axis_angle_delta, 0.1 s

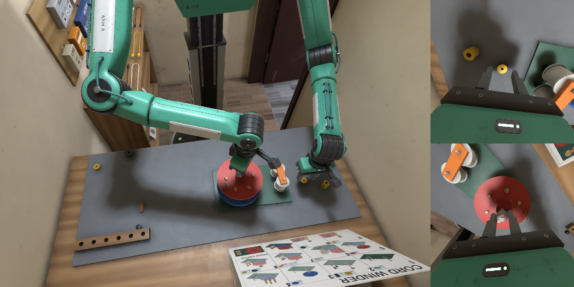R 553 -26 165, 0 0 -100, 73 -68 0, 26. L 588 227 51, 0 1 -100, -13 -99 -1, 44. Base. Camera 878 -198 851, -54 14 -83, 24 97 0

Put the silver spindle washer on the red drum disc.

right position: 0.0 0.0 -0.2; gripper: 1.4
left rotation: -0.79 -0.51 -0.34 0.1
base: 0.0 0.0 0.0
